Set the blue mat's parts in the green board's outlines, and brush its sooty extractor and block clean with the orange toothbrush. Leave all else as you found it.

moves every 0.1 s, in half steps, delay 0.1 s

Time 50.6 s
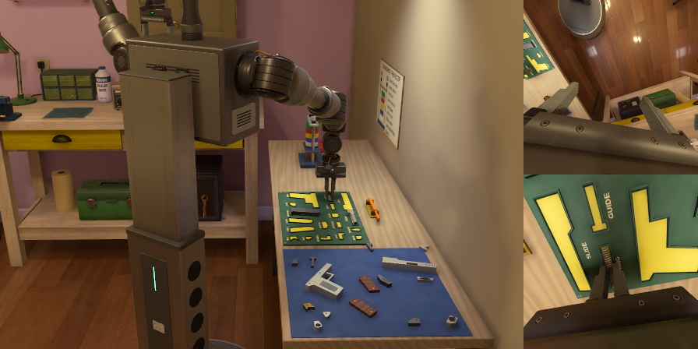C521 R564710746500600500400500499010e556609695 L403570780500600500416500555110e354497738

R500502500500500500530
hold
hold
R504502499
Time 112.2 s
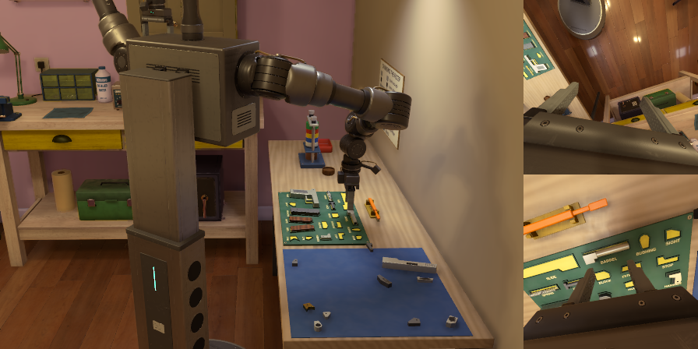C521 R579697688500600500493500400058e597598638 L403570780500600500416500555110e354497738

R546500383500506500500
R546500383500506500500
R546500383500508500500e503466393
R543500382500508500500
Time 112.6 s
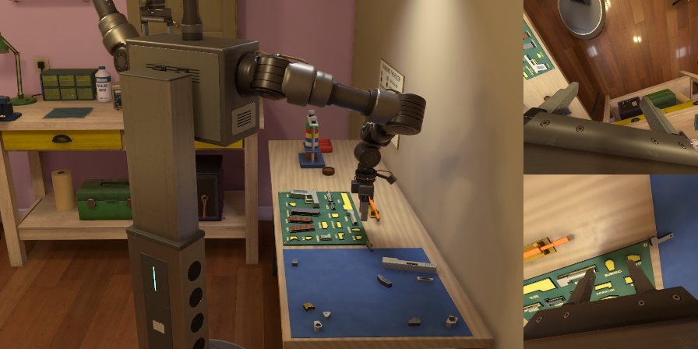C521 R586697669500600500490500401058e599593616 L403570780500600500416500555110e354497738

R544500384500508500500
R543500382498506501500
R544500384500508500500
R544502384500508500500
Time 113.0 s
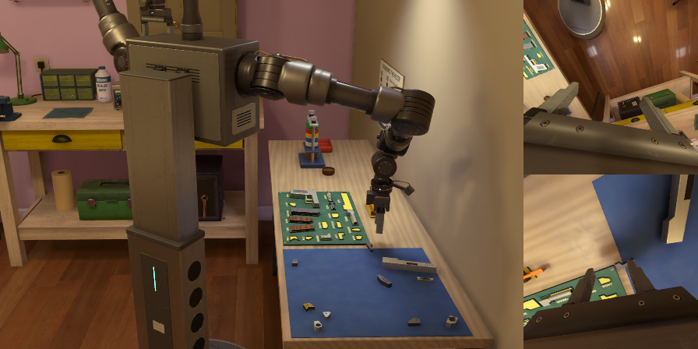C521 R595697647500600500485500401058e597587598 L403570780500600500416500555110e354497738

R545504385500508500500
R544508388500506500500
R537514399500506500500
R532522412500506500500
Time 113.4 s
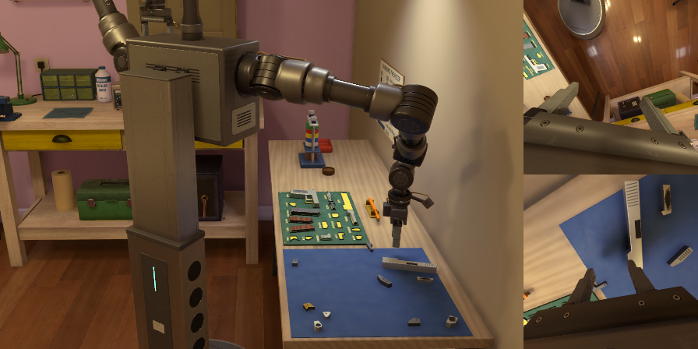C521 R603699625500600500480500402058e593582585 L403570780500600500416500555110e354497738

R523528439
R514532464
R506528487
R501518497
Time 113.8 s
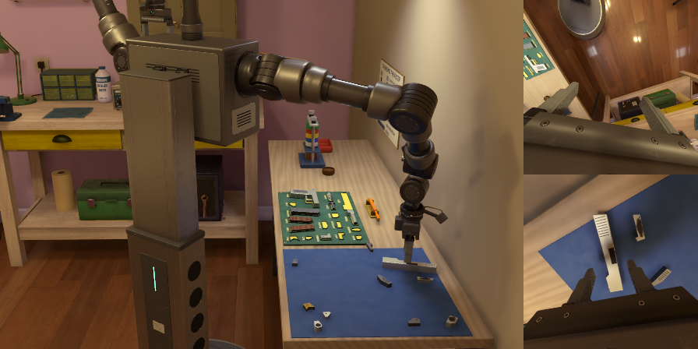C521 R608704614500600500478500402058e592583584 L403570780500600500416500555110e354497738

hold
hold
hold
R500508500500502500477
